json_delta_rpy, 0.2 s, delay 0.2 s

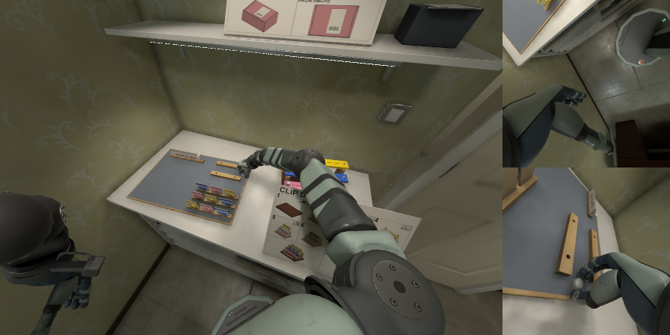R 674 -256 29, 1 0 -100, 94 33 1, 31, tips 12 18 104, 20 61 106, 5 61 105, -8 34 55. L 265 249 337, -71 44 -55, -62 0 79, 81, tips 13 10 103, 18 -89 104, 3 -90 105, -11 -90 102. Base. Head -26 47. Camera 127 -35 717, 61 -30 -73, -43 -90 0

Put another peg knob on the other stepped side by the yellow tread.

{"right": {"grip": 0.33, "thumb": {"thumb_x": -0.1, "thumb_y": 2.7, "thumb_z": 0.0}, "index": {"index_x": 0.0, "index_y": -3.9, "index_z": 0.4}, "middle": {"middle_x": 0.0, "middle_y": -3.2, "middle_z": 0.2}}}
